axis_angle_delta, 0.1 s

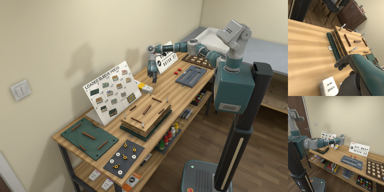R 537 -361 116, 8 4 -100, -36 93 1, 79, tips 15 0 124, 23 93 125, 7 94 125, -10 41 66, -22 39 60. Base. Camera 252 1054 1062, 19 -77 -61, -97 -24 0

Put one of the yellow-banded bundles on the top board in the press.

position: 1.8 -2.8 -0.3; rotation: 0.02 -0.11 -0.99 9.8; gripper: 7.9; thumb: 0.0 0.0 0.0; index: 0.0 0.0 0.0; middle: 0.0 0.0 0.0; ring: 0.0 0.0 0.0; little: 0.0 0.0 0.0
base: 0.0 0.0 0.0
